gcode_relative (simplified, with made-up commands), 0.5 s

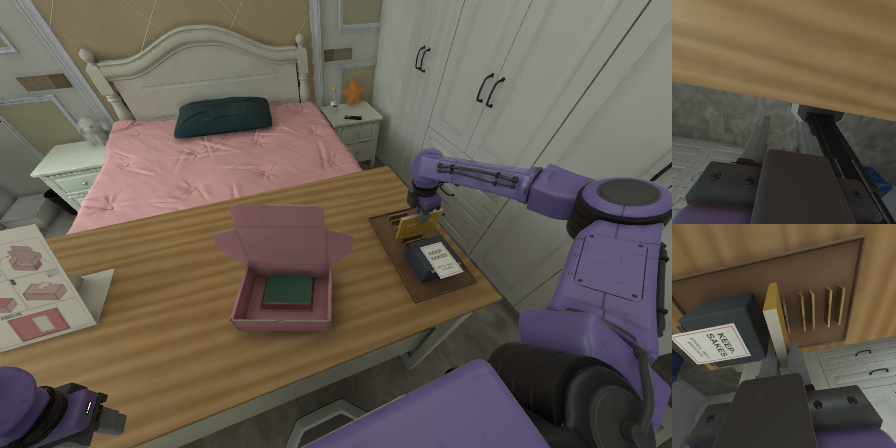R 518 -475 137, -1 -21 -98, 100 -7 1, 15. L 288 352 129, -7 0 -100, -3 -100 0, 40. Base. Head -21 48. Camera 124 -30 688, 63 -24 -74, -36 -93 0

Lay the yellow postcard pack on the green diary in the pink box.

T1 G91 G1 X-45.7 Y85.0 Z41.9 A-0.6 B-3.9 C-3.2 S0.0
